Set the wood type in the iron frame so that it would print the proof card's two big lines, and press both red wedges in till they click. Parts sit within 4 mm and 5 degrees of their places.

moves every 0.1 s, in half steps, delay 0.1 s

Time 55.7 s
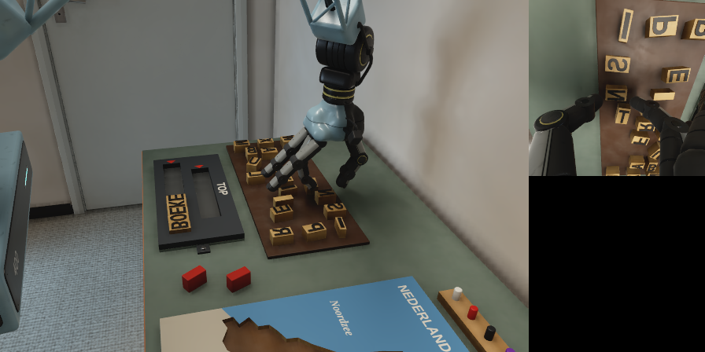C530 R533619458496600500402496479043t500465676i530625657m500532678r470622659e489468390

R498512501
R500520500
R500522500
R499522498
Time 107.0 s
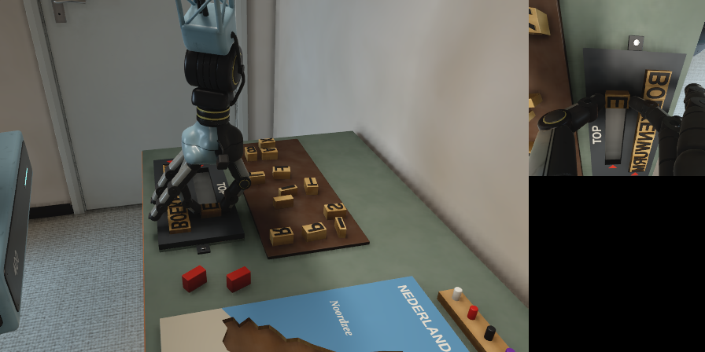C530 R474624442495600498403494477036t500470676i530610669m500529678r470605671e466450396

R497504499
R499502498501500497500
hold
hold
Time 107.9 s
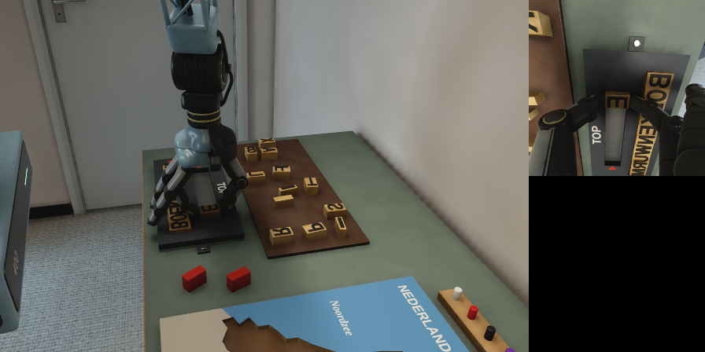C530 R473624442501600500403500477037t500469676i530611668m500530678r470605671e460448400

Rt500498500m500501500
Rt500497500m500502500
Rm500503500
R500498500
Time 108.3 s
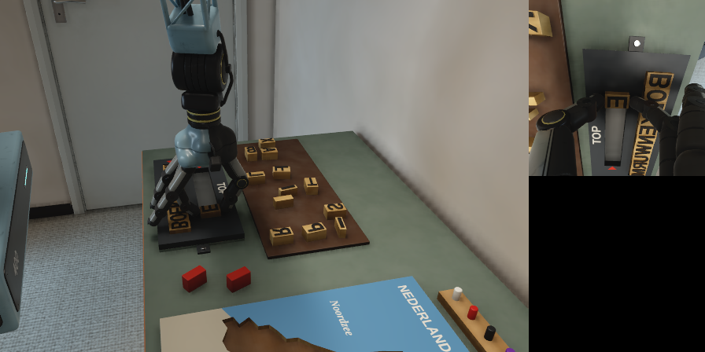C530 R473624442501600499403500477039t500468676i530610669m500531678r470605671e460448400

R500486500t500498500
R499474503t500499500m500503500
R504464514i500505496m500501500r500506496
R512466528i500510492m500499500r500513492
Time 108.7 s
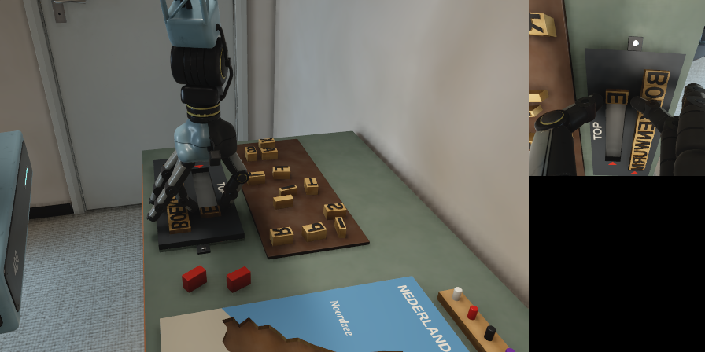C530 R473621442501600499403500477044t500466676i530610669m500533678r470605671e459447398

R522476555r500514490
R530488578r500511491
R535496597499502503500r500505496
R538500604r500503497
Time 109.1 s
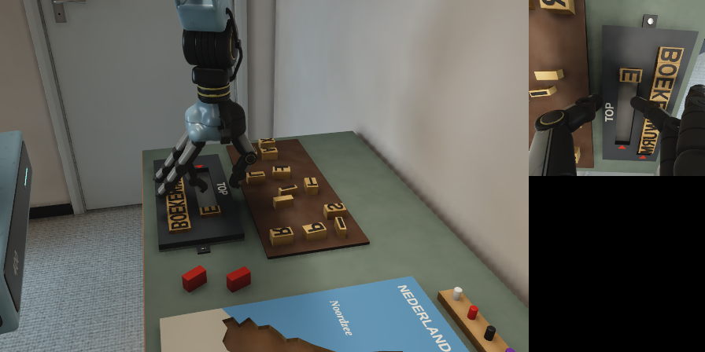C530 R478616455500600499403500477043t500466676i530615665m500532678r470617664e460447397

R539500606501502502500i500505496r500503497
R539500606r500505496
R539500606501502502500i500505496r500504496e522546548
R539500606i500505496
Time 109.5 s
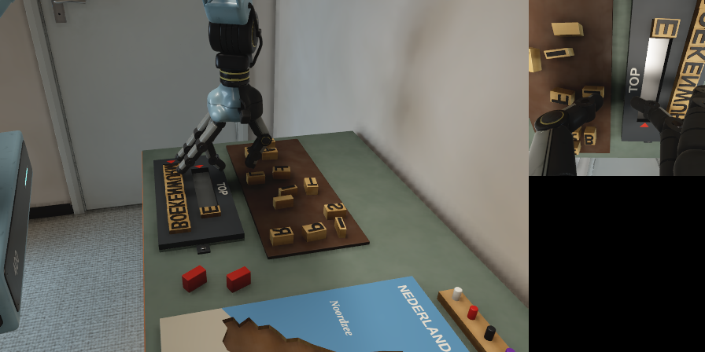C530 R486616477498600499402498479042t500466676i530619662m500532678r470618663e467456406

R539500606i500505495r500505496
R538500604503500501500r500508493
R538500604i500504496r500509492
R538500604503502501500r500505496
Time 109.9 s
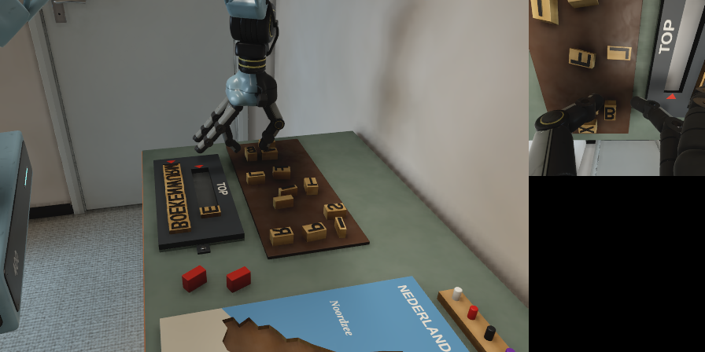C530 R493616499497600499402496479042t500466676i530620661m500532678r470621661e471467416

R536502598r500504496
R531506587r500502498
R526512564
R516514542502500499500
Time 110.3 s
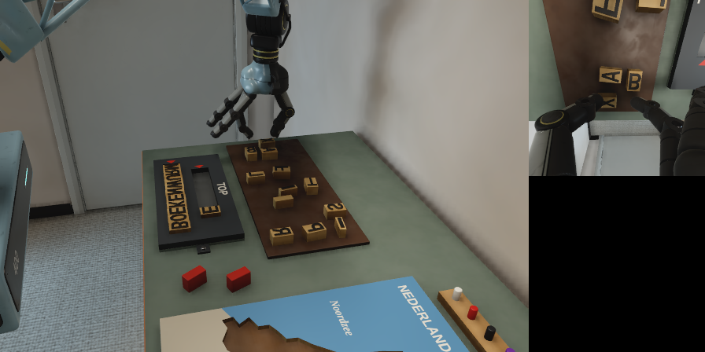C530 R500617518496600499402496480042t500466676i530621660m500532678r470625657e474481426

R508510519
Ri500505496
hold
Ri500503497
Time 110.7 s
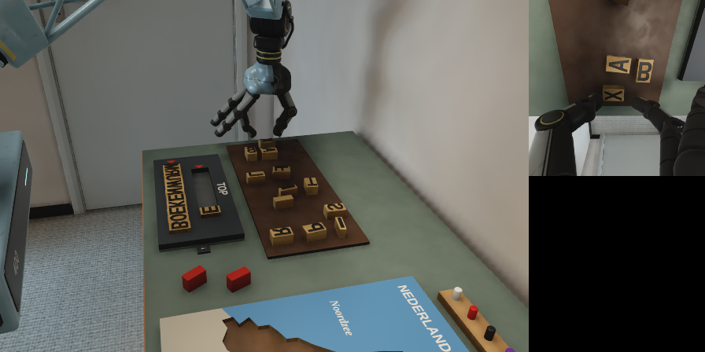C530 R501619522496600500402496480042t500466676i530623658m500532678r470625657e475486430

R502500499
R506502501500498500500
R508504502500494500500
R508510502
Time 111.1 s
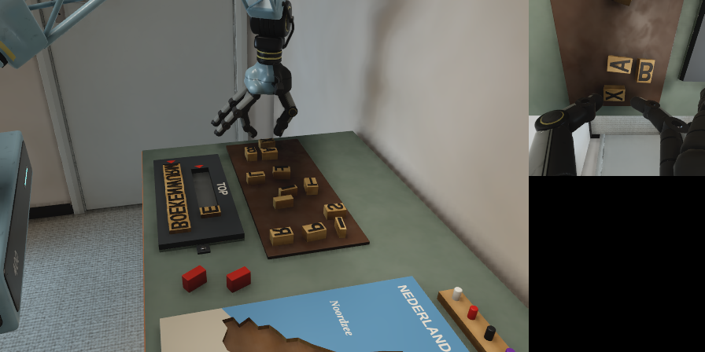C530 R502619523496600500402496479042t500466676i530625657m500532678r470625657e475486430

R503512501
R500516500
R500518500
R500518500
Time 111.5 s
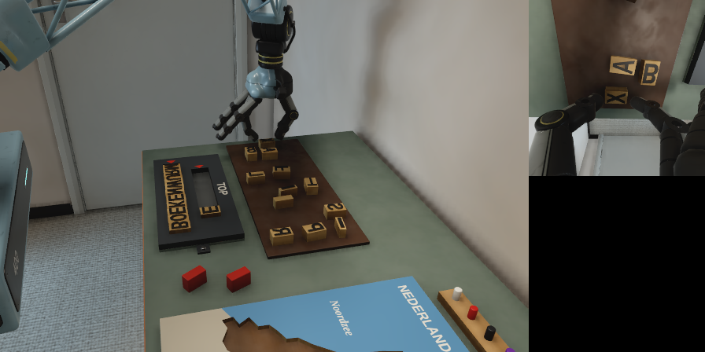C530 R503622523496600500403496478042t500466676i530625657m500532678r470625657e476488431

R500516500
R500510500
hold
R499500498
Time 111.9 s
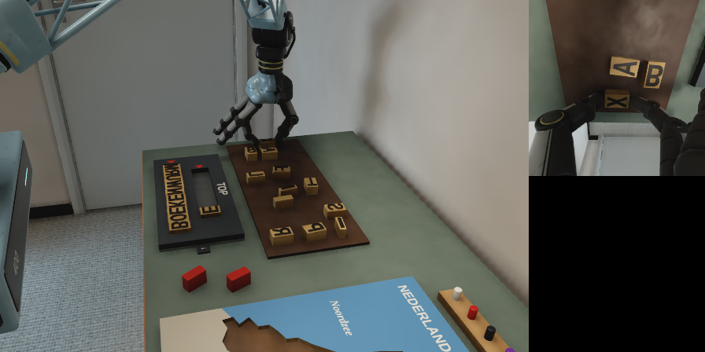C530 R503625523496600500403496478042t500466676i530625657m500532678r470625657e477490432

hold
Rt500501500m500499500
Rt500504500m500496500
hold
Rt500501500m500499500
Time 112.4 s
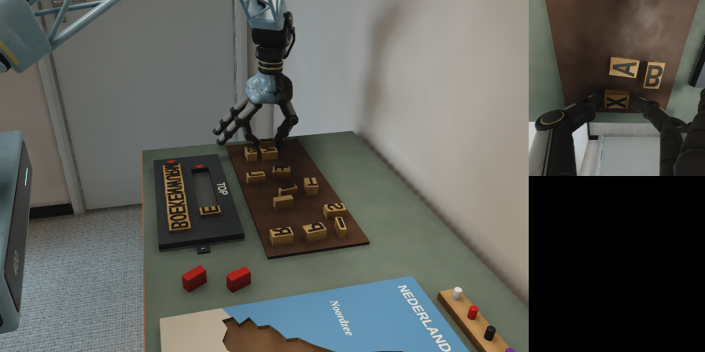C530 R503625523496600500403496478042t500466676i530625657m500532678r470625657e477490432

Rt500503499i500495504m500495499r500495504
Ri500493506r500493506
R500498500t500504499i500493506m500494499r500493506
R500486500i500492506r500492506
R500472500i500492506r500492506
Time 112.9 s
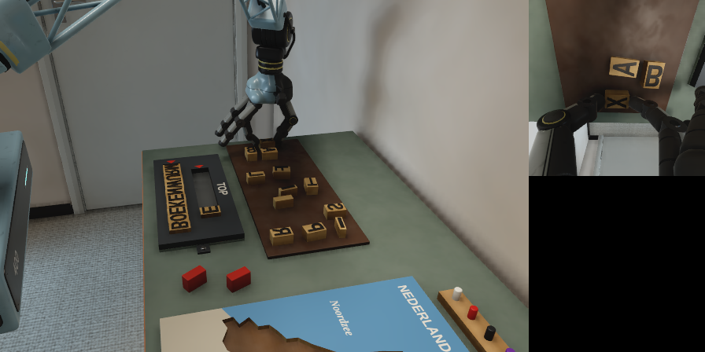C530 R503625523496600500403496478036t500469675i530619662m500529678r470619662e477490432

R497464492i500492505r500492506
R493464483i500492505r500493505
R485472459
R474484438499500503500
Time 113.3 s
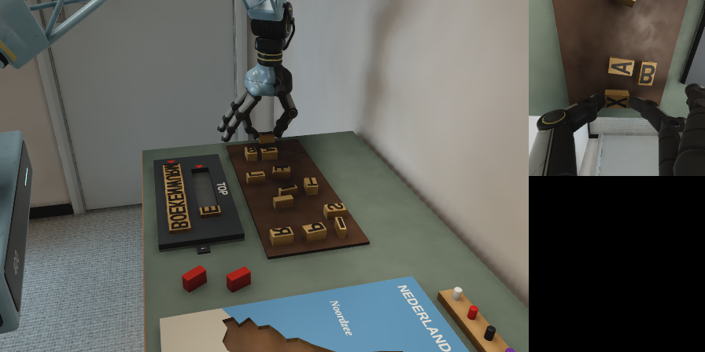C530 R502618521497600500403497478036t500469675i530609669m500529678r470610669e476485429

R465494418
R460498407499500506500
R457498399497500507500e492442448
R456498397497500507500
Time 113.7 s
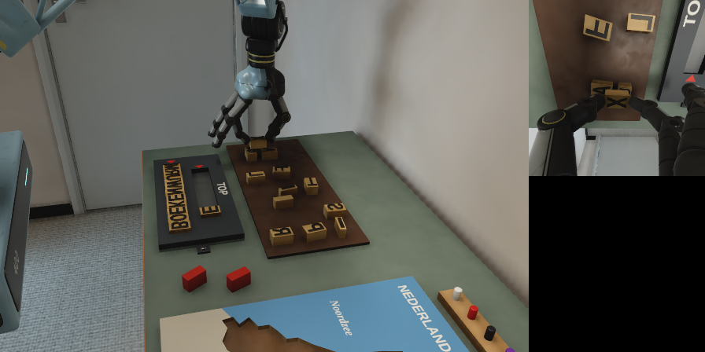C530 R496617506495600500403495478036t500469675i530606670m500529678r470608670e475474420

R454500398499498506500
R456500397499498506500
R457498399497500507500
R457500399497500507500
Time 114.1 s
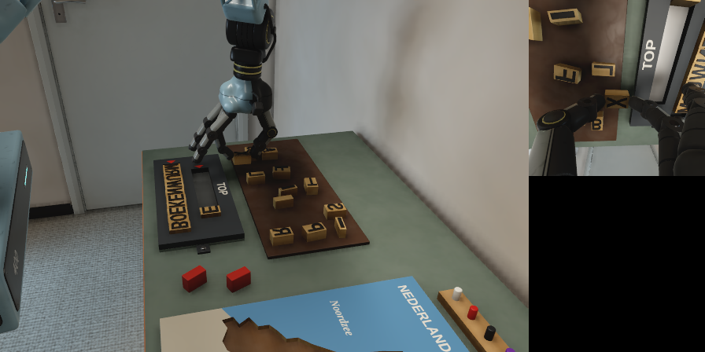C530 R487617485492600500403492477036t500469675i530606670m500529678r470607670e473463409

R457500399497500507500
R457500399
R460500407498500504500
R466504419498500504500
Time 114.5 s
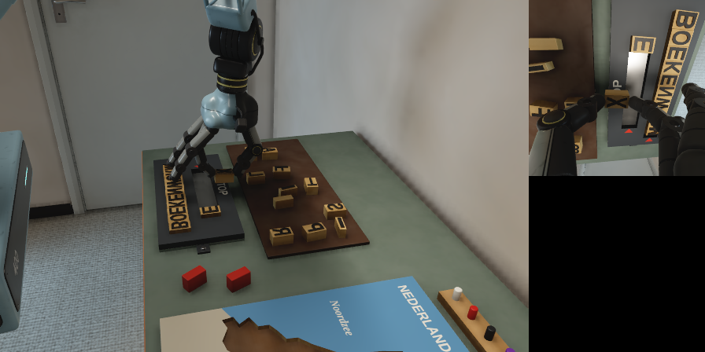C530 R478617464489599499403489477036t500469675i530606670m500529678r470607670e471455398

R475508440
R482512459
R491510479
hold
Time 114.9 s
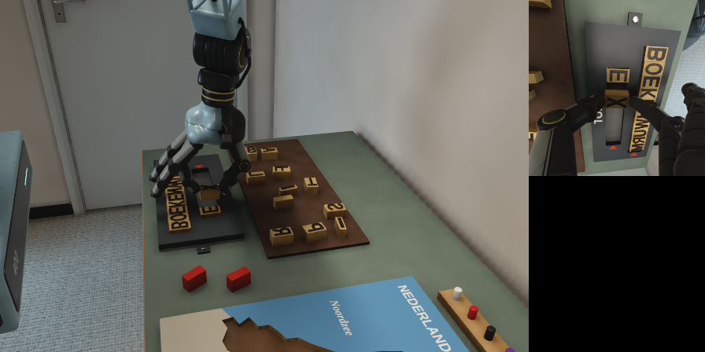C530 R472618451487599498403487477036t500469675i530606670m500529678r470607670e469451392

hold
hold
R500508500498500501500
R500516500
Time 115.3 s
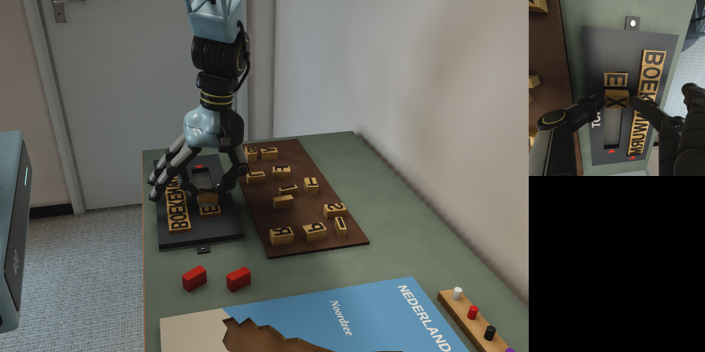C530 R472619450487599498403487477036t500469675i530606670m500529678r470607670e469451392

R500518500
R500514500
R503508501
R506504501
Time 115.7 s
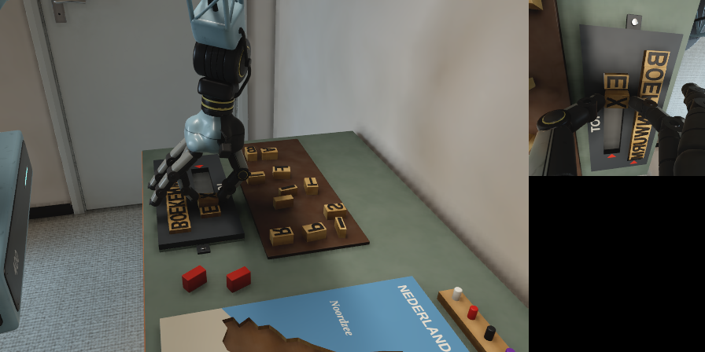C530 R472622450486599497404486478036t500469675i530606670m500529678r470607670e471453394

hold
R502502499
R499504498501500494500
R497504495502500489500
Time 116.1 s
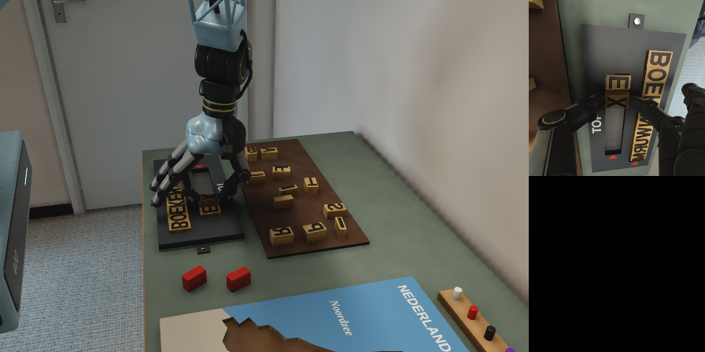C530 R473623450486599497404486478036t500469675i530606670m500529678r470607670e472454395

R496504493503500486500
R496504493503500486500
R497504495503500486500
R496504498503500486500
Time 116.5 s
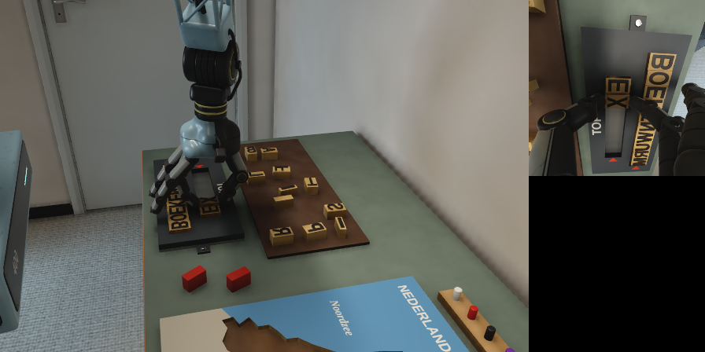C530 R472624449494600499403494477036t500469675i530606670m500529678r470607670e465451399

R497502499
hold
hold
hold
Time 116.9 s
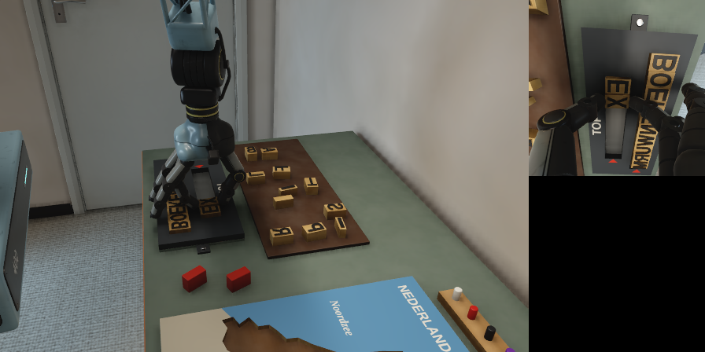C530 R472624449500600500403501478036t500469675i530606670m500529678r470607670e460449403

Rt500502500m500496499
Rt500501500m500499500
Rt500499500m500501500
hold
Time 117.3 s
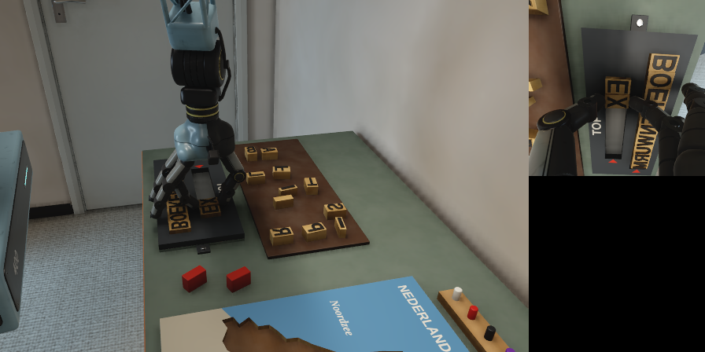C530 R472624449500600500403500477036t500469676i530606670m500529678r470607670e459449403

Rt500499500m500501500
Rt500499500m500501500
R499498498t500499500m500502500
R499486498
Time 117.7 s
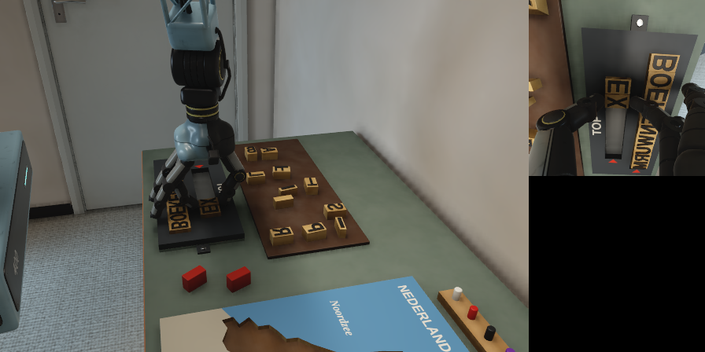C530 R472624449500600500403500477039t500468676i530606670m500530678r470607670e459449403

R502472499i500501499r500501499
R516464502t500499500i500508495r500507495
R534466504i500512492r500512491
R560476508499496503500t500499500i500512492r500513491e527504468
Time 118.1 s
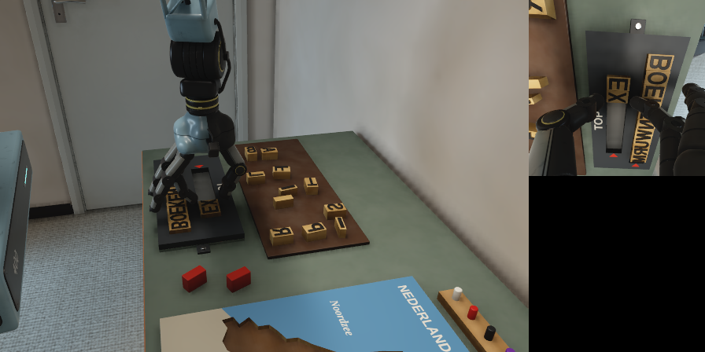C530 R473620448501600500403501477041t500467676i530608669m500532678r470609669e458447399

R586488510501494504500t500499500i500510492r500510492
R603496511501494504500t500499500i500507494r500506495
R612500510501494504500
R607502513499494503500r500502498
